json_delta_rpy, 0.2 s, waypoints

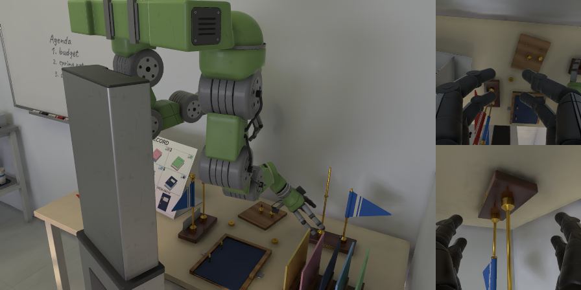R 580 -133 95, 53 -50 -69, 69 73 0, 124, tips 19 -69 147, 18 71 147, -18 71 147, -18 -71 147. L 547 195 333, 0 0 -100, 35 -94 0, 34, tips 18 25 147, 18 -25 146, -18 -25 146, -18 25 146. Base. Camera -428 -737 815, 62 70 -36, 75 -66 2

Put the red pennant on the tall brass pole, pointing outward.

{"right": {"position": {"x": 0.7, "y": 0.7, "z": 32.9}, "rotation": {"roll": 0.0, "pitch": -0.1, "yaw": 0.3}, "grip": 0.84, "thumb": {"thumb_x": 0.0, "thumb_y": 10.1, "thumb_z": -0.6}, "index": {"index_x": 0.0, "index_y": -10.8, "index_z": -0.5}, "middle": {"middle_x": 0.0, "middle_y": -10.8, "middle_z": -0.5}, "ring": {"ring_x": 0.0, "ring_y": 11.7, "ring_z": -0.5}}, "left": {"position": {"x": 0.2, "y": -0.1, "z": -0.1}, "rotation": {"roll": 0.3, "pitch": -0.1, "yaw": -0.6}, "index": {"index_x": 0.0, "index_y": -0.3, "index_z": 0.5}, "middle": {"middle_x": 0.0, "middle_y": -0.3, "middle_z": 0.5}, "ring": {"ring_x": 0.0, "ring_y": 0.6, "ring_z": 0.5}}, "base": {"forward": 0.1, "left": -0.5, "turn_left": 0.0}}
